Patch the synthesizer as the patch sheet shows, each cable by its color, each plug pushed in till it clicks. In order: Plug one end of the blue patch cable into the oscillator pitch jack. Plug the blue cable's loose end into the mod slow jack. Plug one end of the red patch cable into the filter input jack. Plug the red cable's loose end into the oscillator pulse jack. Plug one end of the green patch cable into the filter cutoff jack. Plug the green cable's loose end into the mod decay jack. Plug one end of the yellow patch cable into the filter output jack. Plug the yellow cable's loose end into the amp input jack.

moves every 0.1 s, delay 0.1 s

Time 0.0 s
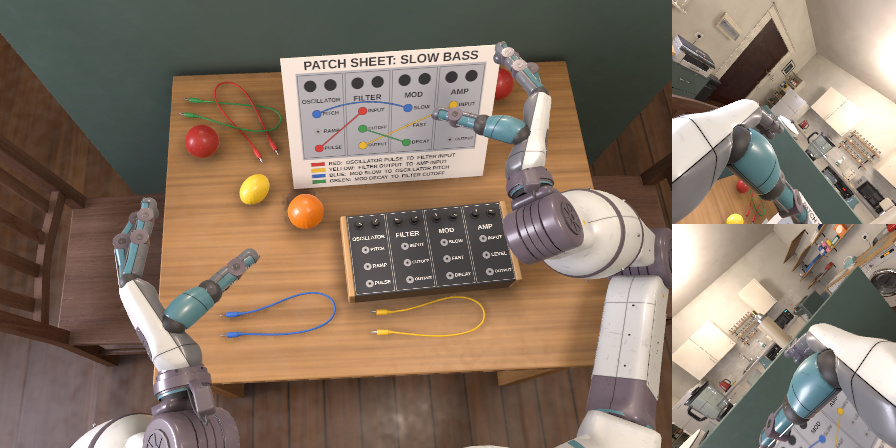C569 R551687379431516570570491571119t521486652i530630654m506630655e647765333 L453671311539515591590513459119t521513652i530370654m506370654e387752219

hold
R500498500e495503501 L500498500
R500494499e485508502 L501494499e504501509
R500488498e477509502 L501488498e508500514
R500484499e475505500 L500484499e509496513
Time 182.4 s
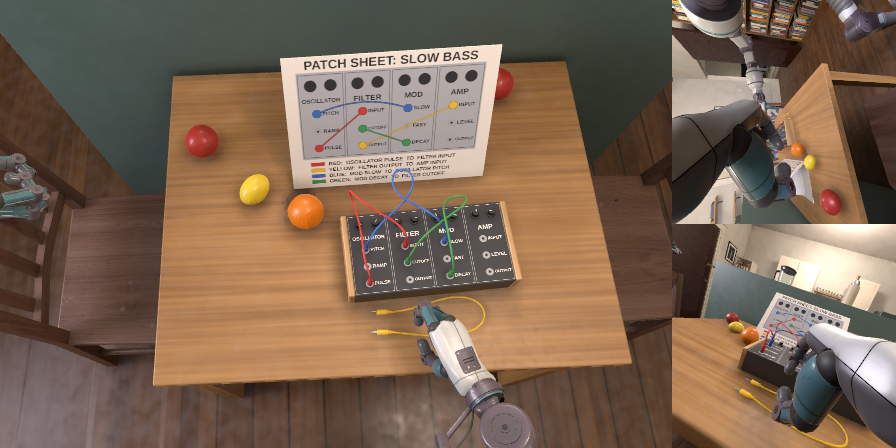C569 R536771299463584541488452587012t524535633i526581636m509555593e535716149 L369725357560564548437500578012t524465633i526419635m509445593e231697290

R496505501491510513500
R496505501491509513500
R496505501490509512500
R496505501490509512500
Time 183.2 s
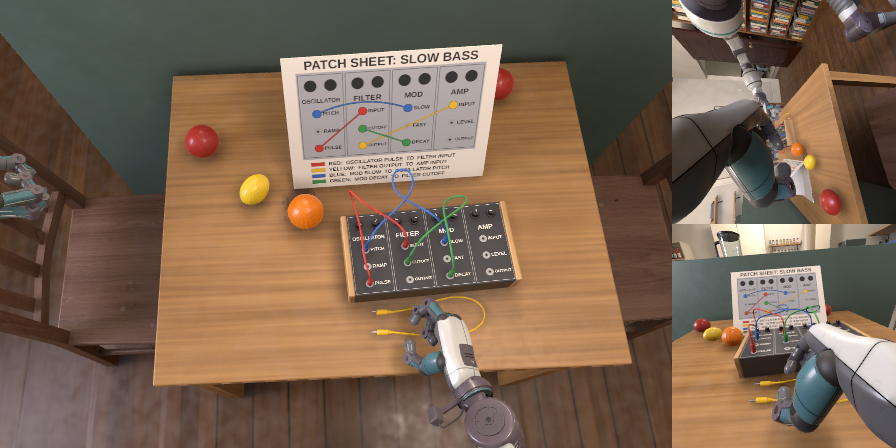C569 R532775299442576531527482595012t524535633i526581636m509555593e541701153 L369725357560564548437500578012t524465633i526419635m509445593e231697290

R495508500491508511500e504491506
R495509500493507510500e502497503
R493514500496505506500e502500505
R491519500e502503506
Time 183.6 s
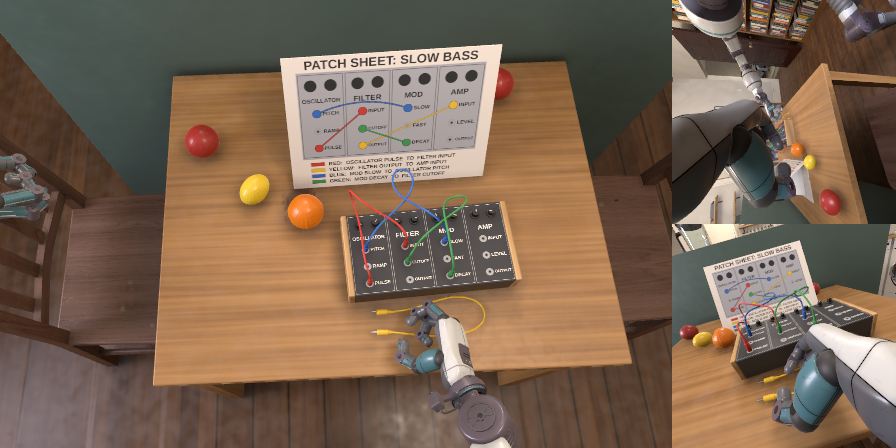C569 R530778299434569529539499592012t524535633i526581636m509555593e543696156 L369725357560564548437500578012t524465633i526419635m509445593e231698290

R494514500e501504504
Re500502501
hold
hold
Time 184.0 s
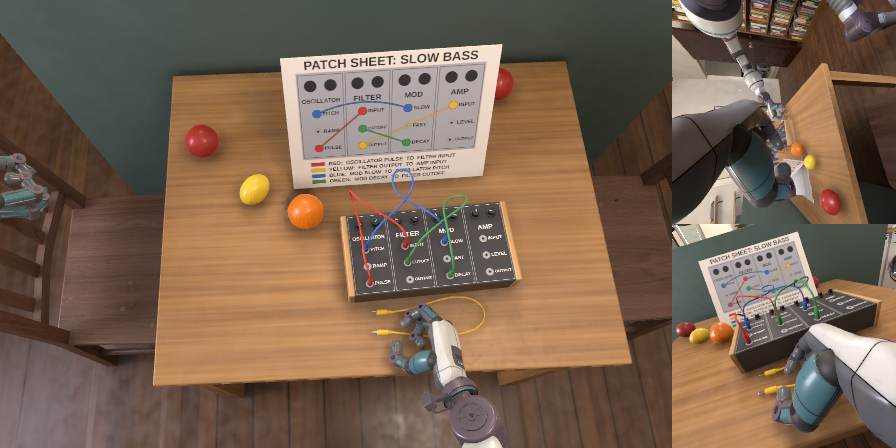C569 R528783299434569529540500592012t524535633i526581636m509555593e543697158 L369725357560564548437500578012t524465633i526419635m509445593e231697290

R492503503
R485506506499501500500
R483510506
R487512504500502500500
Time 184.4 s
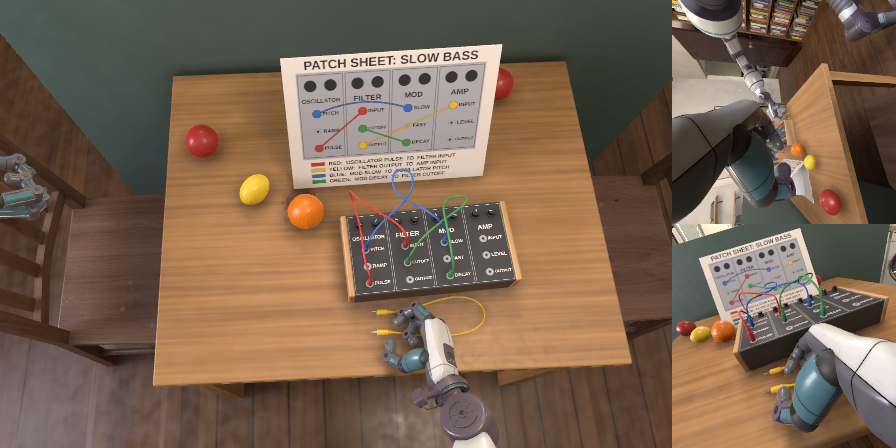C569 R524785301434569529541500591012t524535633i526581636m509555593e544696160 L369725357560564548437500578012t524465633i526419635m509445593e231697290

R492513503
R496511501500501499500
R499508500
hold
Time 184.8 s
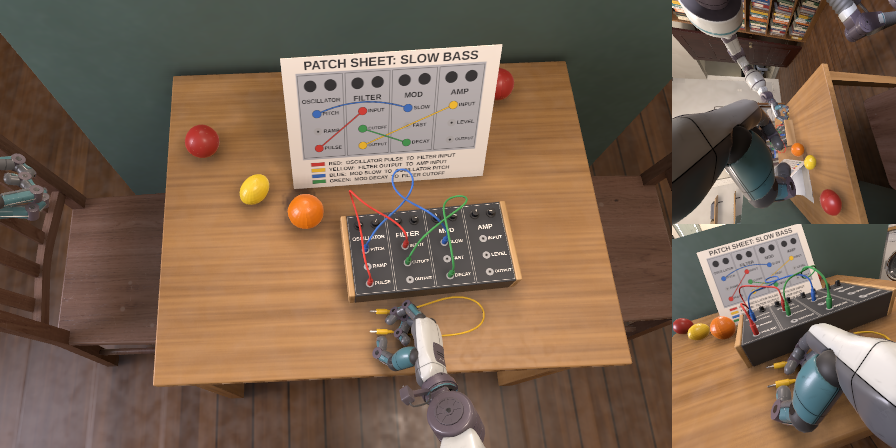C569 R521788302435570531543500590011t525536633i526581635m509555592e545697162 L369725356560564548437500578012t524465633i526419635m509445593e232697290

Rm499500501
Rt498500501
Ri500499501
Rt498504501i500496501m500500501
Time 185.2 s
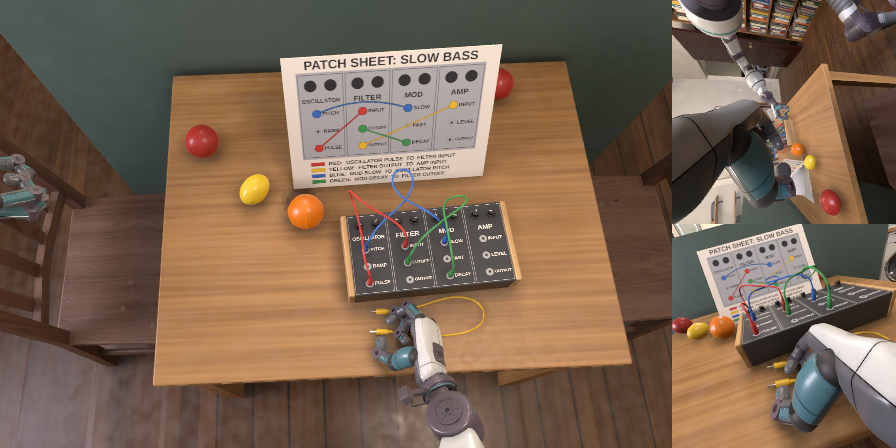C569 R521788302436570531543499591011t526536633i526581635m508554592e545697163 L369725356560564548437500578012t524465633i526419635m509445593e231697290

hold
Ri500495500
Ri501495500
Ri501495500
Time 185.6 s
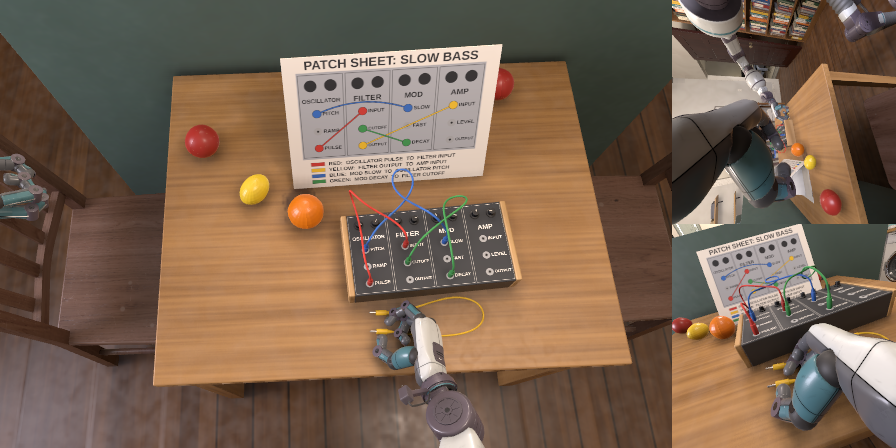C569 R521788302436570531543499590006t526539633i526577635m508554592e545697163 L369725356560564548437500578012t524465633i526419635m509445593e231697290

Rt497502500i500495500
Rt497503500i500495500
Rt497504500i500495500
Ri500495500
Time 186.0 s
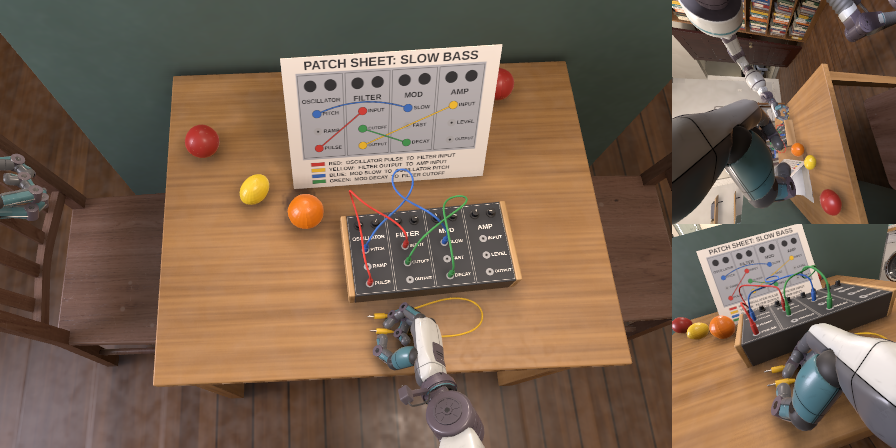C569 R521788302436570531543500590002t527540633i527571635m508554592e545697163 L369725356560564548437500578012t524465633i526419635m509445593e231697290

Rt498500500i500499500
Rt498503499i501497499m500500499
Rt498505498i501496498m500500496
hold
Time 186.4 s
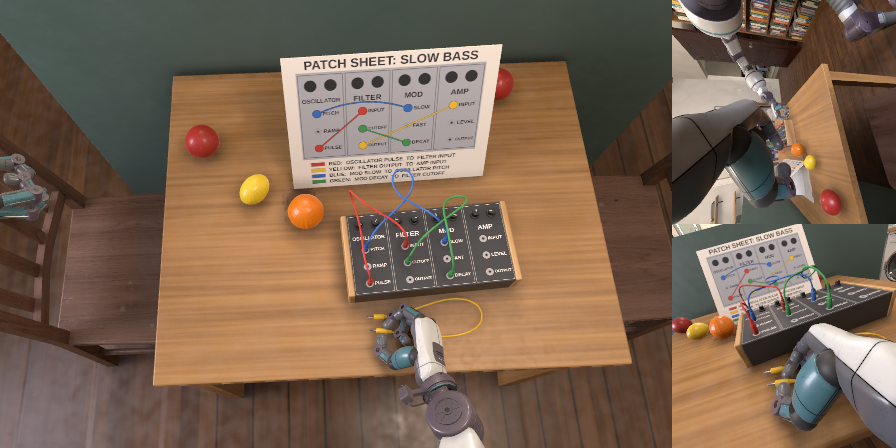C569 R521788302436570531543500590001t527541633i528570635m508554591e545697163 L369725357560564548437500578012t524465633i526419635m509445593e231697290

Rm501500496
Rm501500496
hold
Ri500497499m500500496
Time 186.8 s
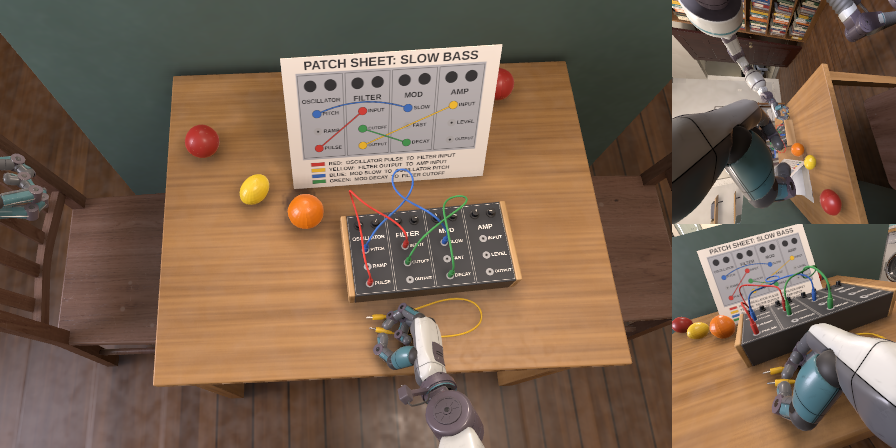C569 R521788302436570531542499591000t527542632i528569634m509555587e545697163 L369725357560564548437500578012t524465633i526419635m509445593e231697290

hold
Rm500500496
hold
Rm500500496
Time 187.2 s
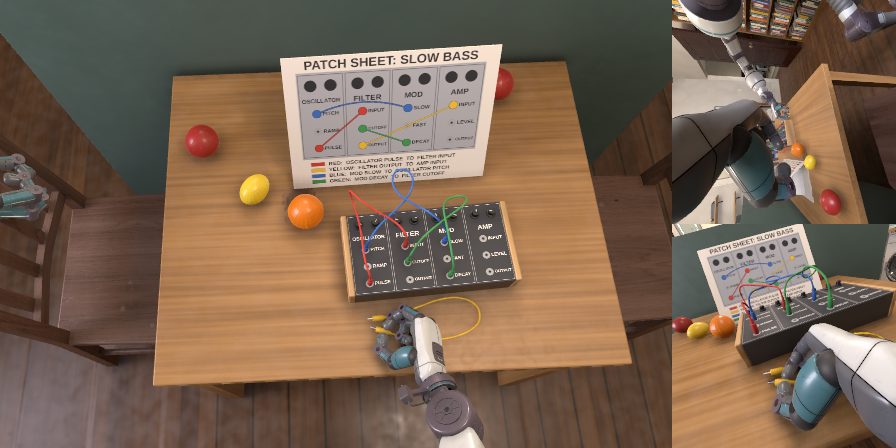C569 R521789302436570530542499591000t527542632i528568634m508555583e545697163 L369725357560564548437500578012t524465633i526419635m509445593e231697290

hold
R500502499t499509497i502492496m500500499
R500496500t500517493i503485492m500500501
R500487500t501521489i504481488
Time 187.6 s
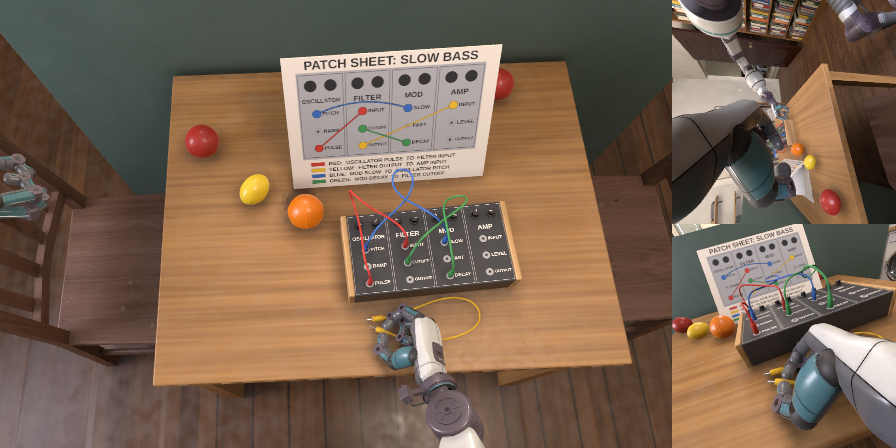C569 R521788302436570530542500591000t526543632i528568634m508555580e545697163 L369725357560564548437500578012t524465633i526419635m509445593e231697290

R499478500t501520490i503482489m500500499
R498470499500500501500t500516492i503485491m500501497
R496462499t500512495i502488494e494495483
R496456498500498500500t500509496i502490495m500501498e491503478
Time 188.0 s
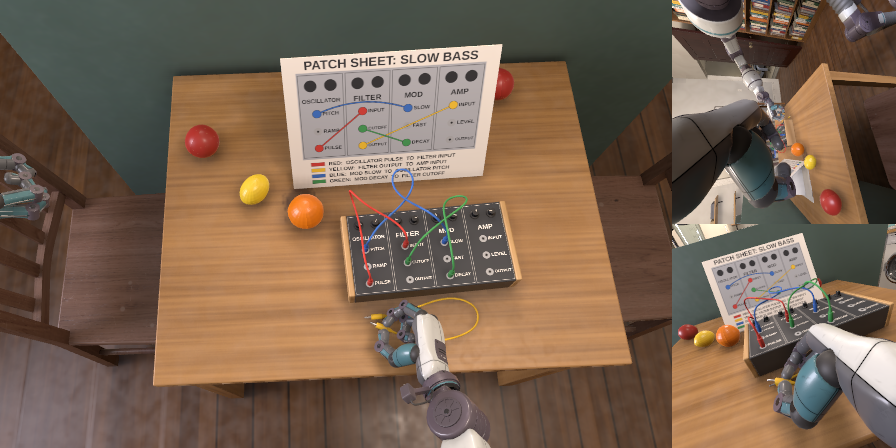C569 R520778302435570530543500590000t526544633i527568635m508556579e545693160 L369725357560564548437500578012t524465633i526419635m509445593e231697290

R495452498501494498500t500512494i502488493e491507480
R494452498501489496500t501514492i503486491
R494452500501485495500t501517491i503484490m500500501
R494455500501482495500t502519490i504482489
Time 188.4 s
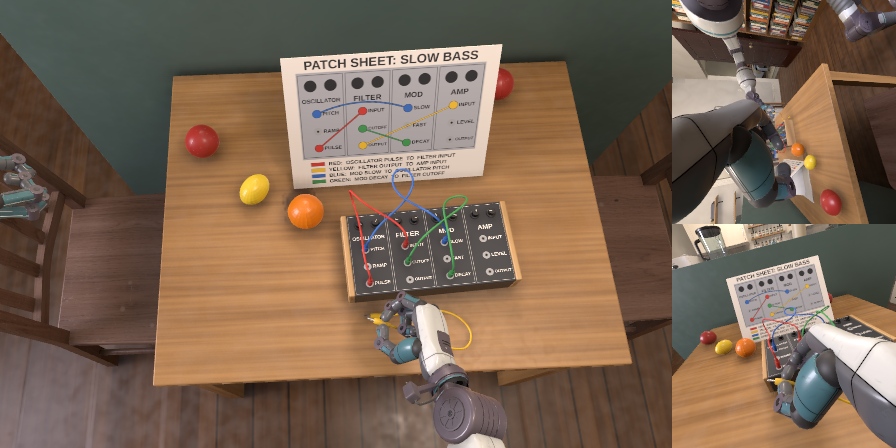C569 R518758300435572524533497595000t525544633i527568636m508556578e541694152 L369725357560564548437500578012t524465633i526419635m509445593e231698290

R493457500502481495500t502521488i504480487
R493459500502481495500t502521487i503479486e506499513
R493460499502481494500e507495516
R493461500501481494500e509493521
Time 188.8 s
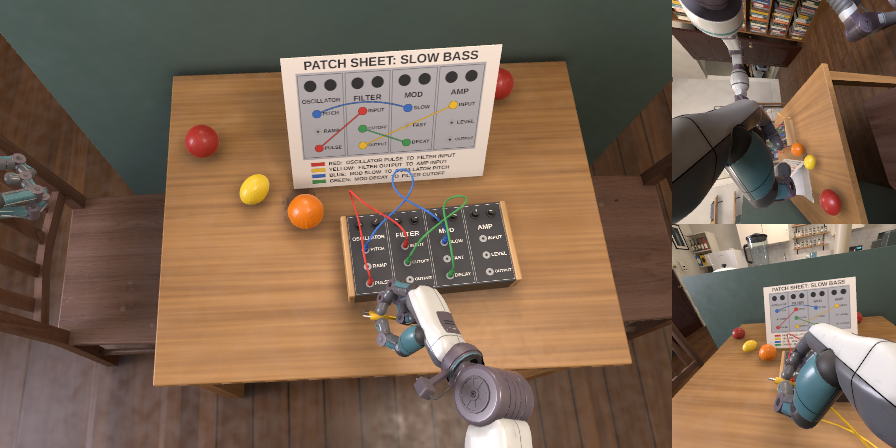C569 R515740299438578509506493600000t525545633i528568636m508556578e542696155 L370725357560564548437500578012t524465633i526419635m509445593e231698290

R493461500501481495500
R492463500501481495500
R491462500502481495500
R487463499502481495500
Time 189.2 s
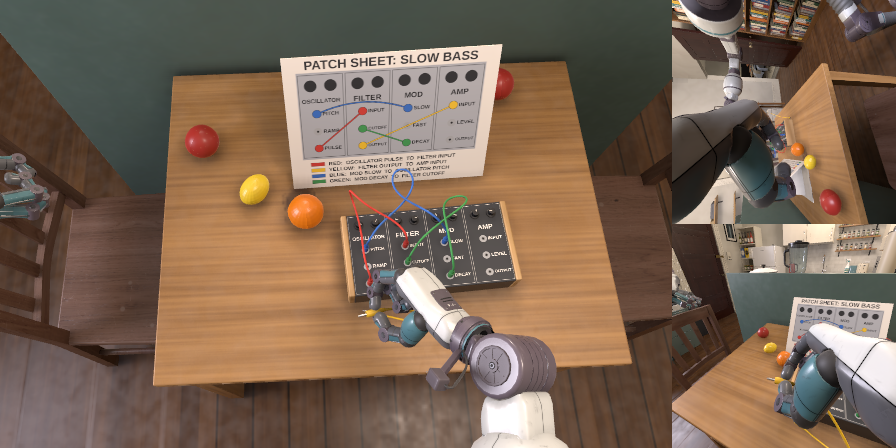C569 R513724298445583495479491597000t525545633i528568636m508556578e546694163 L369725357560564548437500578012t524465633i526419635m509445593e231697290

R485463498502481494500
R482464498501481494500
R479465498501481494500
R475466497501481494500
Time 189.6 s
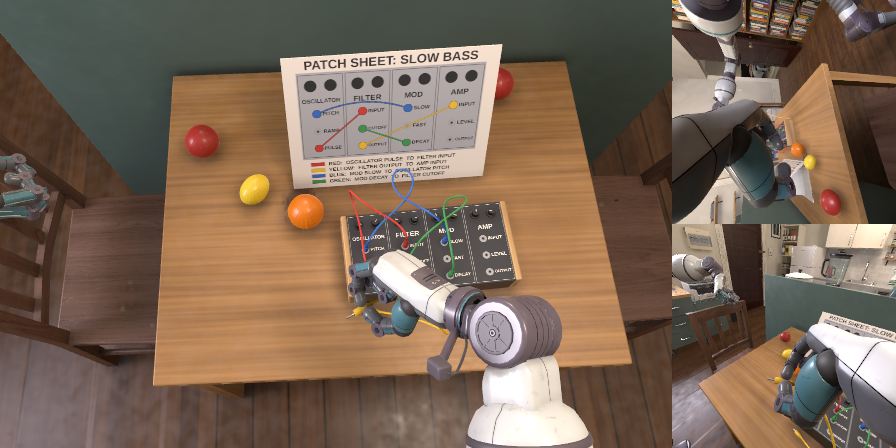C569 R507709297455588484453492588000t525545633i528568636m508556578e549689173 L369725357560564548437500578012t524465633i526419635m509445593e231697290

R471467496501481495500
R465468495501481495500
R461470494501481495500
R458473493501485496500
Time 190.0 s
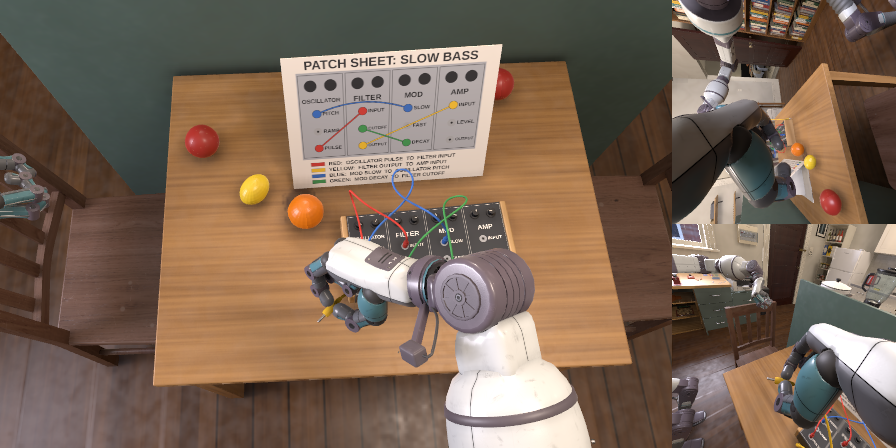C569 R494695294469592476431495572000t525545633i528568636m508556579e551682184 L370725357560564548437500578012t524465633i526419635m509445593e231697290

R456476493501492498500
R454478492500497500500
R454480491
R455481491e501491514
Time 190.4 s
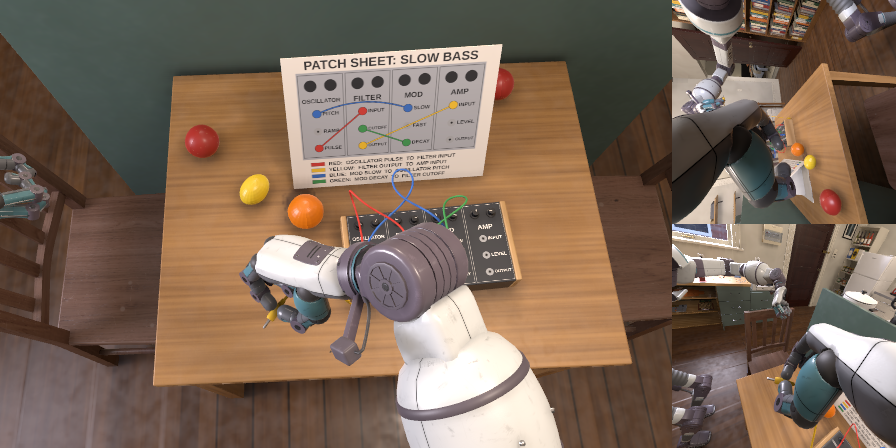C569 R476685290475593474423498564000t525545633i528568636m508556579e552676193 L369725357560564548437500578012t524465633i526419635m509445593e231697290

R456481492
R460484493
R467485494
R478490496
